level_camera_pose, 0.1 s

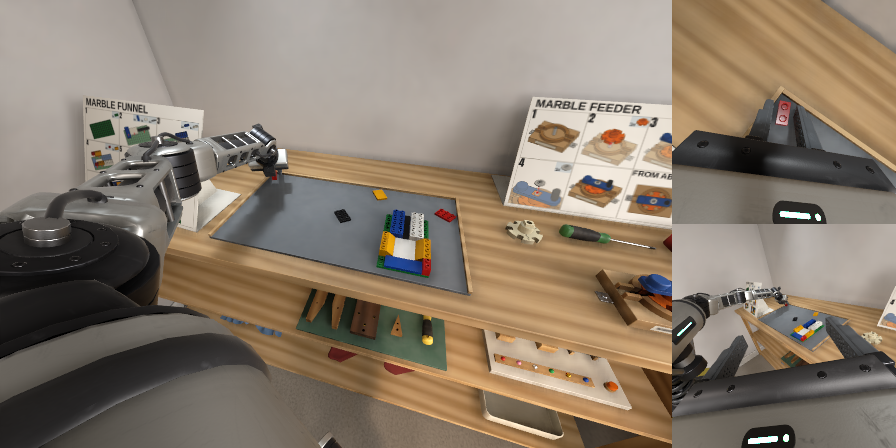R 380 105 15, -60 10 79, 80 -1 60, 110. L -210 406 756, -9 74 66, 99 0 14, 30. Base. Head 43 40. Camera 1239, 0 64 76, 100 0 0
R595526254440510579580499560110 L447602439491574566599500514030 B500500500 E500500

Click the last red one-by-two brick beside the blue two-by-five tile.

L447602439491574566599500514008 E499500
